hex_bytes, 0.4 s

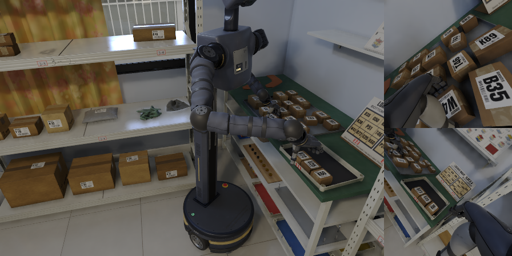R 419 644 815, 11 99 8, 82 -14 55, 96, tips 15 -12 123, 21 106 124, 4 106 125, -13 107 122, -28 104 102. L 540 896 1575, 0 100 0, -92 0 -39, 74, tips 15 5 124, 21 -87 125, 4 -83 125, -13 -81 122, -28 -85 109. Base. Camera 940, -2 52 85, 100 4 0

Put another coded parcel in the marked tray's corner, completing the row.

8008008008008008000008008008008008008008008008008008008008008008008018007CE8008008006EC80775680E80085F8007FF8277FB7FF812801800800800800800800
